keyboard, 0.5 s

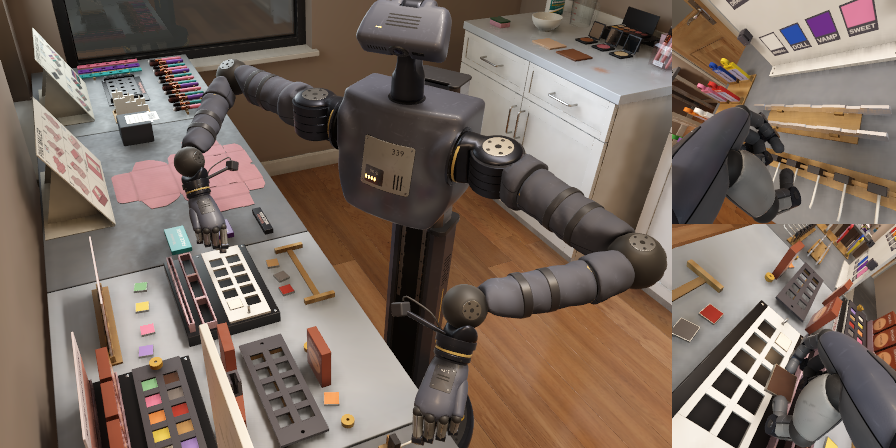R -284 903 1217, 0 100 0, 48 0 -88, 16, tips 17 25 106, 18 68 107, 6 45 65, -10 42 57, -22 42 52. L 158 855 646, 0 100 0, 41 0 91, 10, tips 17 -29 106, 17 -65 108, 6 -44 74, -10 -40 66, -22 -39 59. Base. Camera 1019, 1 56 83, 100 -1 0

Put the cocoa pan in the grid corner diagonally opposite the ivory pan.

R> d14 f72 w54 e4 x15 L> x1
